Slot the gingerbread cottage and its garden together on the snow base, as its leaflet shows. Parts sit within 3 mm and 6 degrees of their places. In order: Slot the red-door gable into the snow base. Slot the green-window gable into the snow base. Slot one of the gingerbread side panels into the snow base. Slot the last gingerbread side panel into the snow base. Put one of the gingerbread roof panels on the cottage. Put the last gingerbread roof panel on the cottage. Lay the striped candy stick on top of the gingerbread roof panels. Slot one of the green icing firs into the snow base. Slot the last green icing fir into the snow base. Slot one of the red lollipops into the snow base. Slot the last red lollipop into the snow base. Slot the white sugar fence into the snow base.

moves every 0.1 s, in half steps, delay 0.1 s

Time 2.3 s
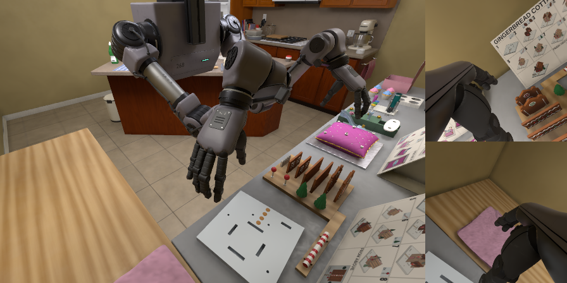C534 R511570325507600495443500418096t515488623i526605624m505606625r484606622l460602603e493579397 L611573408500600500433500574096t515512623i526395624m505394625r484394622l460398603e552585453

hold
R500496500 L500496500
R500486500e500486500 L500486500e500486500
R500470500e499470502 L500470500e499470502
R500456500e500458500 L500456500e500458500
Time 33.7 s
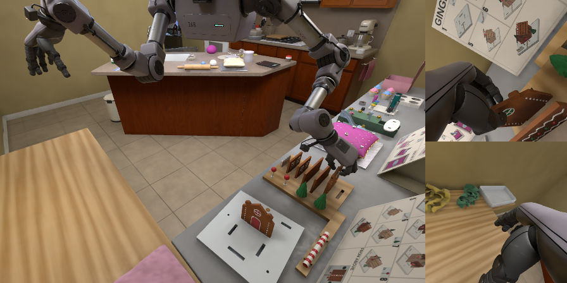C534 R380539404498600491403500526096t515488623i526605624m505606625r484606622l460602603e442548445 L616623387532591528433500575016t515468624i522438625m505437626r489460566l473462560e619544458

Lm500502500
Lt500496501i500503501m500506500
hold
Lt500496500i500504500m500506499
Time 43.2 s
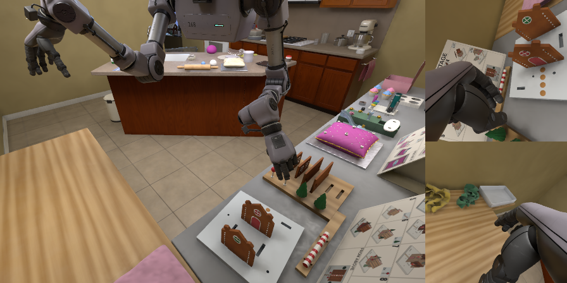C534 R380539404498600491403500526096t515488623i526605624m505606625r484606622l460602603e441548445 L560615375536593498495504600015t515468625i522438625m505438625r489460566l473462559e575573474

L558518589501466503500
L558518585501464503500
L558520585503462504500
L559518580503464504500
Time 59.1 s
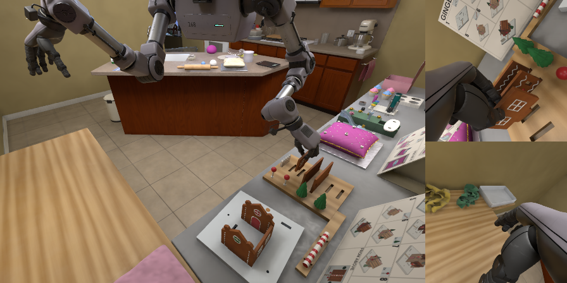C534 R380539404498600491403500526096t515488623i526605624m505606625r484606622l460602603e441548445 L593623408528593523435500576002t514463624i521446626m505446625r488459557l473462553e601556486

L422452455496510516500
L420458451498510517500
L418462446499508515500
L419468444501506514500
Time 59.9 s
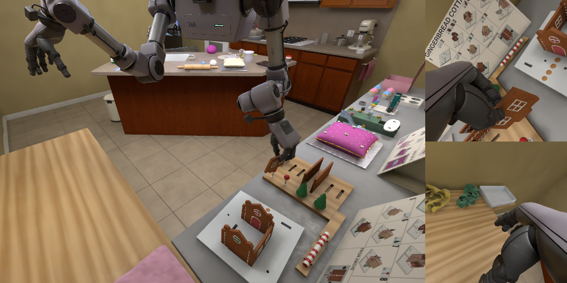C534 R380539404498600491403500526096t515488623i526605624m505606625r484606622l460602603e442548445 L558607385509598520444488582002t514463624i521446626m505446625r488458556l472461551e574574471

L419490432505496507500
L420496433504494505500
L418506430505492503500
L419514431505488498500
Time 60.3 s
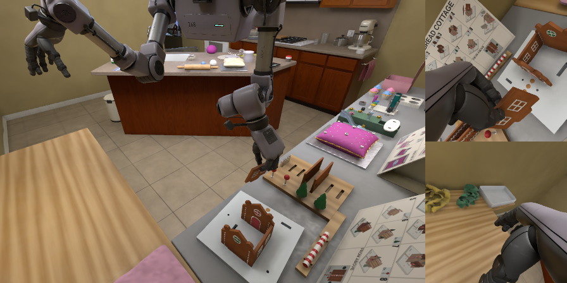C534 R380539404498600491403500526096t515488623i526605624m505606625r484606622l460602603e442548445 L539606371503597525442482579002t514463624i521446626m505446625r488458556l472461551e551579454

L421524432502484492500
L425536433500482488500
L431550439496480482500
L440560447495478477500
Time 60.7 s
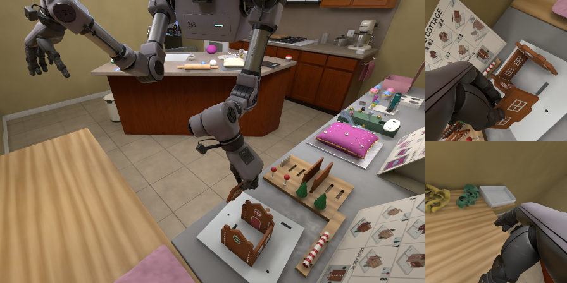C534 R380539404498600491403500526096t515488623i526605624m505606625r484606622l460602603e442548445 L523612356506596527432484571002t514463624i521446626m505446625r488458556l472461551e532575438

L454566459491478475500
L469564469488482475500t507467484i498521490m500514492r500499499l500499500
L488552480492488482500
L502536488494494490500
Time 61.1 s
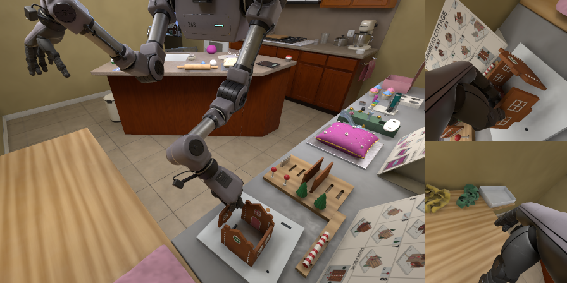C534 R380539404498600491403500526096t515488623i526605624m505606625r484606622l460602603e442548445 L514625348520595524421501561002t514463624i521446626m505446625r488457556l472460551e519567426

L508518493
hold
L500502500
hold
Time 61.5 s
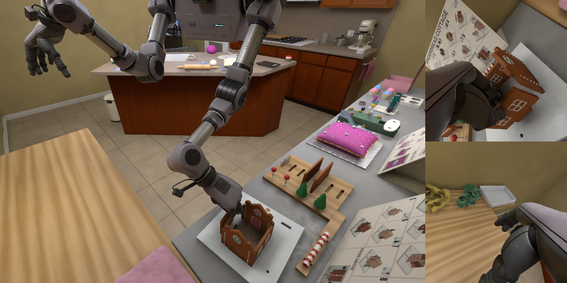C534 R380539404498600491403500526096t515488623i526605624m505606625r484606622l460602603e442548445 L515629346522595523420504560002t515463624i521446626m505446625r488457556l472460551e518565422

L501500498
L507500495498498499500
L513500489
L509500489500500500500
L503500490500504500500
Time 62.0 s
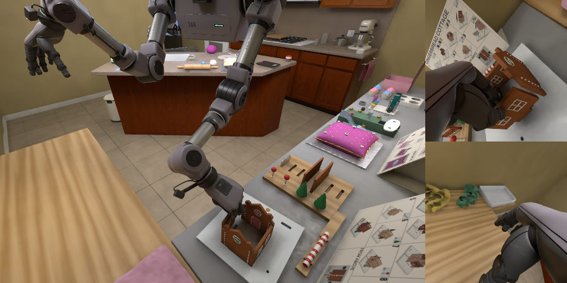C534 R380539404498600491403500526096t515488623i526605624m505606625r484606622l460602603e441548445 L516629345523595522419505559002t515463624i521446626m505446625r488457556l472460551e519565422

L502502492500510500500
L506502494501514498500
L506502497500512500500
L504502500500508500500
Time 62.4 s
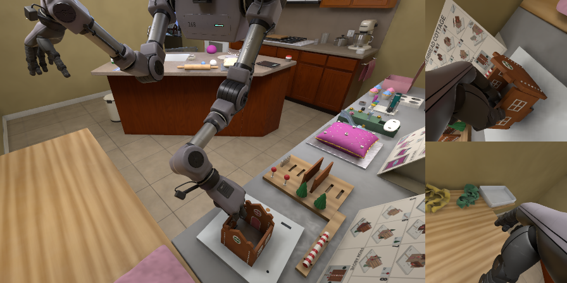C534 R380539404498600491403500526096t515488623i526605624m505606625r484606622l460602603e441548445 L517629343524595521423505564002t515463624i521446626m505446625r488457556l472460551e519566421

L502506501500504500500
L500508500t506468484i498522489
L500510500
L501510498
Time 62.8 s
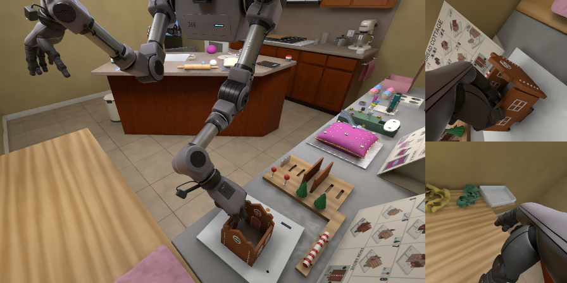C534 R380539404498600491403500526096t515488623i526605624m505606625r484606622l460602603e441548445 L518630343525595520426505567002t515463624i521446626m505446625r488457556l472460551e520566423

hold
hold
hold
L500504500
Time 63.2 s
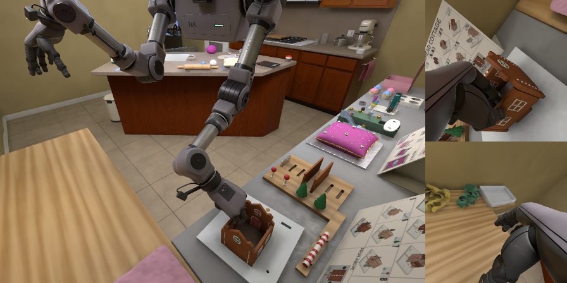C534 R380539404498600491403500526096t515488623i526605624m505606625r484606622l460602603e442548445 L518631343525595520426505567002t515463624i521446626m505446625r488457556l472460551e520566422

L500510500
L500510500
L500506500t504475490i499517492m500510495
Lt501491498i500506498m500504499
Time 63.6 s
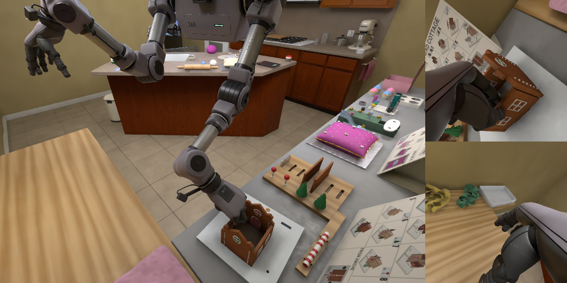C534 R380539404498600491403500526096t515488623i526605624m505606625r484606622l460602603e442548445 L518633343525595520426505567002t515463624i521446626m505446625r488457556l472460551e520566422

L500502500t500501500i500499500m500499500
hold
Lt500500499m500499499
Lt500500499i500499500m500499500
Lt501502500i500497500m500497500
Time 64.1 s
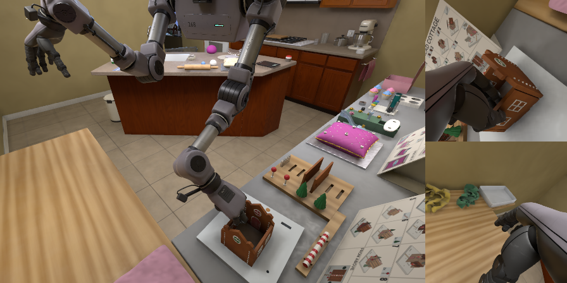C534 R380539404498600491403500526096t515488623i526605624m505606625r484606622l460602603e442548445 L518633343525595520426505567006t514465624i521444626m505444625r488457556l472460551e520566421

Lt501505500i501491500m500493500r500501503l500501502
Lt501505500i501493499m500494500r500503506l501502505
Lt500502500i500496499r500502507l501502506
Lm500499500r500502506l500501505
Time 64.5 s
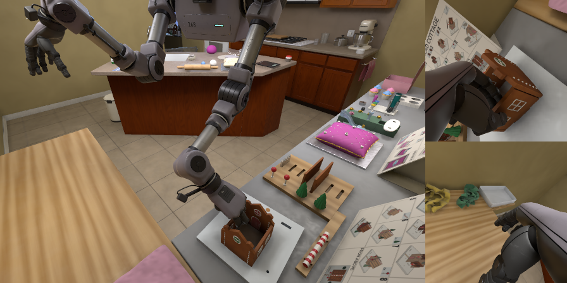C534 R380539404498600491403500526096t515488623i526605624m505606625r484606622l460602603e442548445 L518634343525595520426505567017t515470624i522437625m505438625r488459560l473462554e520566421

Li500501500r500500505l500500504
Lt500499500
Lr500500502
hold
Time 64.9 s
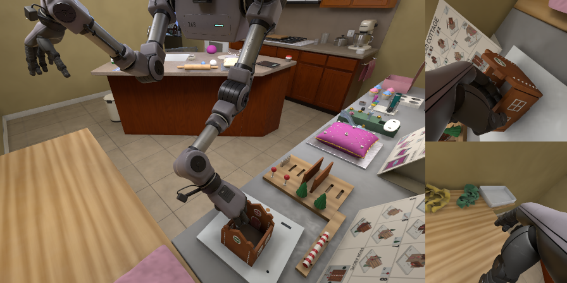C534 R380539404498600491403500526096t515488623i526605624m505606625r484606622l460602603e441548445 L518634343525595520426505567016t515469624i522438625m505438625r489460566l473462559e520566421

L500496500
L500480500
L503458504
L514438512
L530426524502502501500
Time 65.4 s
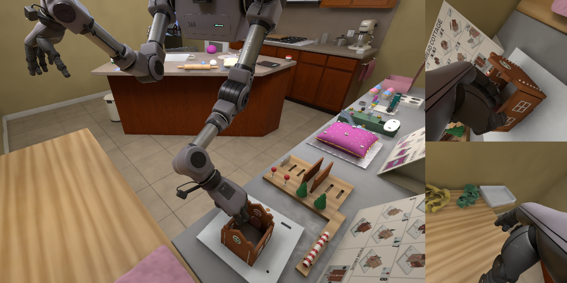C534 R380539404498600491403500526096t515488623i526605624m505606625r484606622l460602603e441548445 L518629343525595520426505567016t515469624i522438625m505438625r489460566l473462559e521567423

L554432539
L572450551502502501500
L585468558
L589480558500502500500
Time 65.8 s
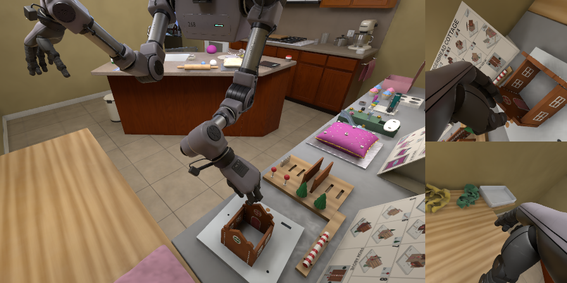C534 R380539404498600491403500526096t515488623i526605624m505606625r484606622l460602603e441548445 L528615351524595520427504568016t515469624i522438625m505438625r489460566l473462559e529573434

L592488557500504500500
L592494557502504501500
L594498554
L593502551502502501500
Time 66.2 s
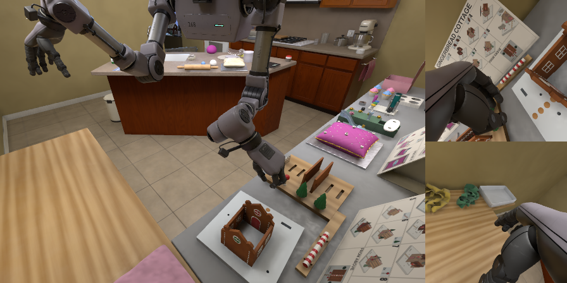C534 R380539404498600491403500526096t515488623i526605624m505606625r484606622l460602603e441548445 L548612363523595519429503570016t515469624i522438625m505438625r489460566l473462559e547579447

L593506551
L594508549500502500500
L594512549499504502500
L597514549
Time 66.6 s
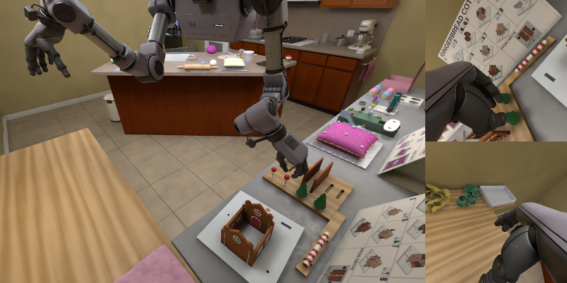C534 R380539404498600491403500526096t515488623i526605624m505606625r484606622l460602603e441548445 L568613374523595519430502571016t515469624i522438625m505438625r489460566l473462559e572576458

L593516547501502503500
L591518546
L593522547499504502500
L591526546
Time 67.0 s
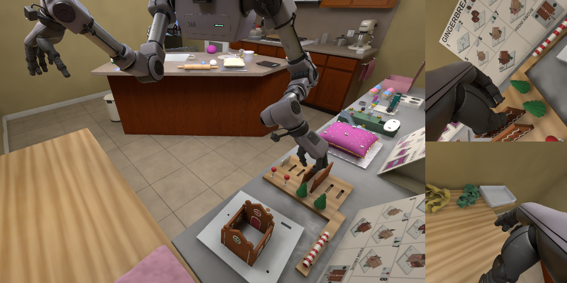C534 R380539404498600491403500526096t515488623i526605624m505606625r484606622l460602603e441548445 L589617385521596519431501573016t515469624i522438625m505438625r489460566l473462559e602561465

L581526540501502503500
L563526530501502503500
L544526520
L525524513
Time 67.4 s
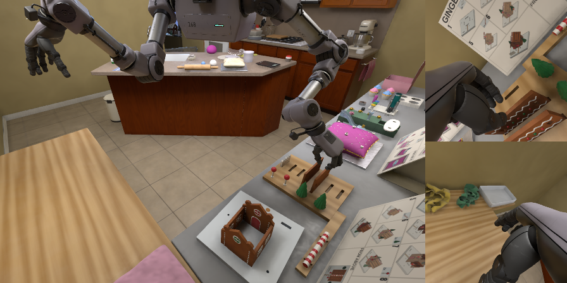C534 R380539404498600491403500526096t515488623i526605624m505606625r484606622l460602603e441548445 L607622393520596518433500574016t515469624i522438625m505438625r489460566l473462559e621540465

L509516505
hold
hold
hold
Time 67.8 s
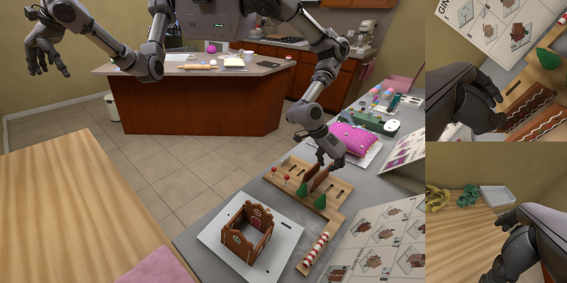C534 R380539404498600491403500526096t515488623i526605624m505606625r484606622l460602603e441548445 L610626395520596518433500574016t515469624i522438625m505438625r489460566l473462559e622540466

L500510500
L500522500500502500500
L498526499
L500526500
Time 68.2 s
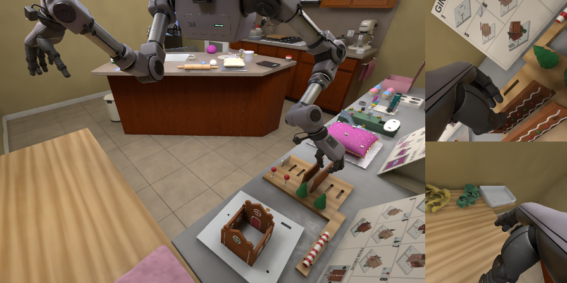C534 R380539404498600491403500526096t515488623i526605624m505606625r484606622l460602603e442548445 L610629395520596518434500575016t515469624i522438625m505438625r489460566l473462559e620542468

L500522500
L499516502
L500510500
hold
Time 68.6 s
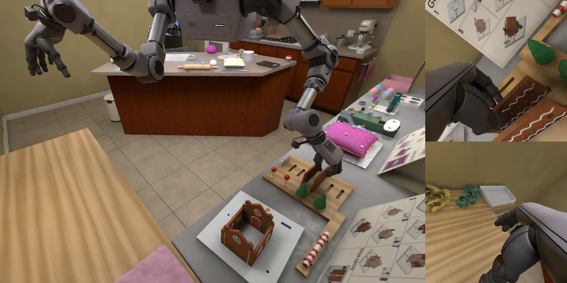C534 R380539404498600491403500526096t515488623i526605624m505606625r484606622l460602603e442548445 L610633395521596518434500575016t515469624i522438625m505438625r489460566l473462559e616547470

L500500500
Lt500499500i500501500m500501500
Lt500496500i500504500m500504500
hold
Lt500496500i500504500m500504500
